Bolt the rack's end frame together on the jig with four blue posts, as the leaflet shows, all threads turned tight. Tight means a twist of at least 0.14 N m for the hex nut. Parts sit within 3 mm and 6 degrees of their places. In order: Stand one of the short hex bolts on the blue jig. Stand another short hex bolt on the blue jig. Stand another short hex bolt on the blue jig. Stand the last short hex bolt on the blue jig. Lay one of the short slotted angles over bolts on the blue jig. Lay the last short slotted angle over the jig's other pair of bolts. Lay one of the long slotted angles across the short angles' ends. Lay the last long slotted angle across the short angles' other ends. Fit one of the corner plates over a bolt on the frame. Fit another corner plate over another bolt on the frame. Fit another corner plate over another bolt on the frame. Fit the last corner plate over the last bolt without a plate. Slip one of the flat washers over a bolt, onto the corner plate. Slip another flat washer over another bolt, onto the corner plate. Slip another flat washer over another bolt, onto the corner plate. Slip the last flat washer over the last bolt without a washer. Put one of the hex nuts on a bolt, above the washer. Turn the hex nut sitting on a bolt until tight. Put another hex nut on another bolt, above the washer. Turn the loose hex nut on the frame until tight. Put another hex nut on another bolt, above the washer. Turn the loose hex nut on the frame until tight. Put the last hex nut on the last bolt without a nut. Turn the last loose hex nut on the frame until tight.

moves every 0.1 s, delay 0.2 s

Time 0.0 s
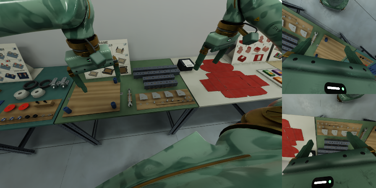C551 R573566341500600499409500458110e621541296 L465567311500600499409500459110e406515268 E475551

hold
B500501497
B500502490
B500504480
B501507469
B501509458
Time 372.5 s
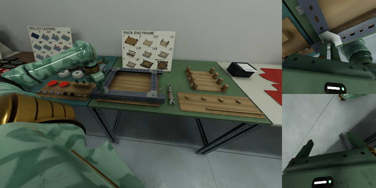C546 R619566193500600499427500568110e582505131 L442599350500600500564500423012e385557306 E542546

hold
hold
L500500500500500500500
hold
hold
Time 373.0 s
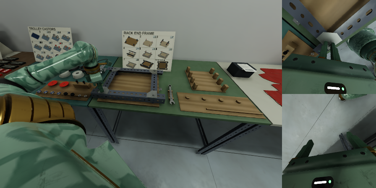C546 R619566193500600499427500568110e583505131 L442599350500600500547500412012e386559307 E542546

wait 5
L500500500500500500528
hold
hold
hold
hold
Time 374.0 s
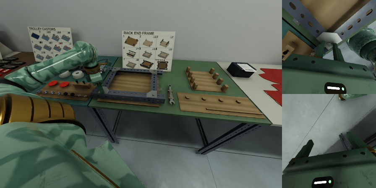C546 R619566193500600499427500568110e583505131 L442599350499600500547500412040e386559307 E542546

L500493499
L500483499500501499500
L500469499
L499456500
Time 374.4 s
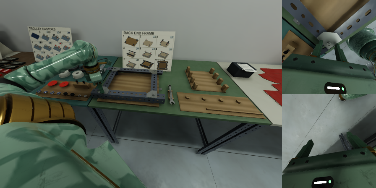C546 R619566193500600499427500568110e583505131 L442598350500600500547500412040e386559307 E542546

L499448500
Re500500500 L500446500e503471511
L500454500e504473508
L500468499e504480506
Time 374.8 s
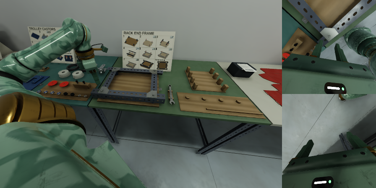C546 R619566193500600499427500568110e583505131 L442579350501600500546500411040e386551309 E542546

L500481499e502489503
L500493500e502494502
hold
hold
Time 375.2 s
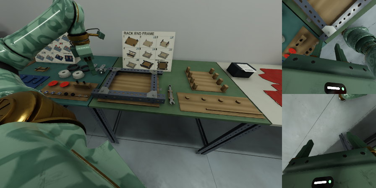C546 R619567193500600499427500568110e583505131 L442567350501600500546500411040e387543312 E542546

hold
hold
hold
hold
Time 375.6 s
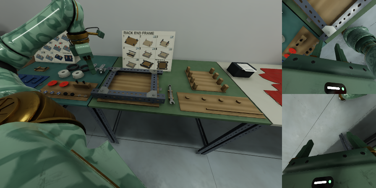C546 R619566193500600499427500568110e582505131 L442567350501600500546499411040e388542312 E542546

hold
hold
hold
hold
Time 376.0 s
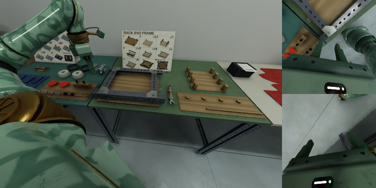C546 R619566193500600499427500568110e583505131 L442567350500600500546499411040e387542312 E542546

hold
hold
hold
hold
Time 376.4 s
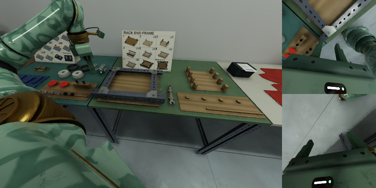C546 R619566193500600499427500568110e582505131 L442567350500600500546499411040e387542312 E542546

done
